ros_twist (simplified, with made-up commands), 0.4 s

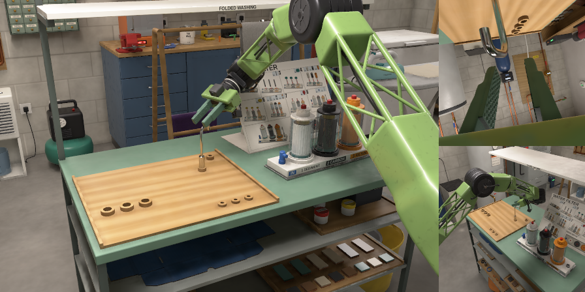R 878 372 165, -53 68 -50, -79 -61 0, 33. Base. Camera -344 489 592, 92 -13 -38, -15 -99 0

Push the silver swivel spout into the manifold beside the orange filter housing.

twist: {linear: {x: 0.000, y: 0.000, z: -0.035}, angular: {x: 0.00, y: 0.00, z: 0.00}}
gripper: {position: 0.033}
cmd_vel: {linear: {x: 0.000, y: 0.000}, angular: {z: 0.000}}
